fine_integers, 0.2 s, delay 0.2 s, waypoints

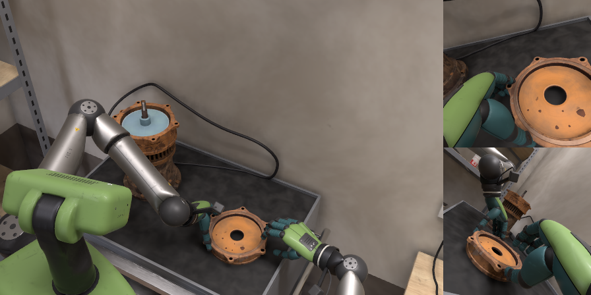R 537 -62 82, -5 70 -71, -6 71 70, 38, tips 15 20 124, 21 73 125, 4 73 125, -12 74 122, -28 76 109. L 484 108 31, 17 -26 -95, -78 -62 3, 92, tips 15 6 125, 25 -107 124, 3 -96 126, -12 -100 122, -28 -99 105. Camera -129 -533 1124, 53 53 -66, 71 -71 1
53727,-6227,8242,1112,-28775,-11831,3825,1483,2005,12444,2101,7340,12531,403,7320,12514,-1242,7381,12175,-2765,7608,10936,48405,10822,3084,26548,-12791,4061,9228,1458,593,12462,2487,-10717,12358,255,-9554,12574,-1236,-10005,12170,-2815,-9920,10490

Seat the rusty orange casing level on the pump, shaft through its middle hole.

53609,-5810,8212,1109,-28777,-11843,3735,1523,2062,12396,2098,7372,12544,405,7337,12519,-1245,7418,12175,-2757,7593,10936,48169,11492,2884,26519,-12812,4056,7692,1542,-2375,12655,1801,-8147,12847,652,-9063,12576,-1236,-9956,12152,-2779,-9980,10486
